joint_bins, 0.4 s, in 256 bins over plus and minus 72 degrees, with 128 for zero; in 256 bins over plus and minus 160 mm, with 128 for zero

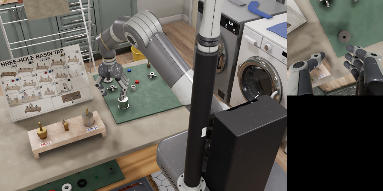R joints -42 37 -35 96 7 64 102, 608 157 135, 0 -1 -100, -52 -85 1, 62, tips 0 -44 176, 30 41 178, 0 42 178, -30 41 178. Torso joints 814. Base. Camera -552 558 1054, 71 -35 -61, -45 -89 -2

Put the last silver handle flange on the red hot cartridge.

141 135 131 126 134 123 117 105 128 128 128 128 128 128 128 128 128 128 128 128 128 128 128 128
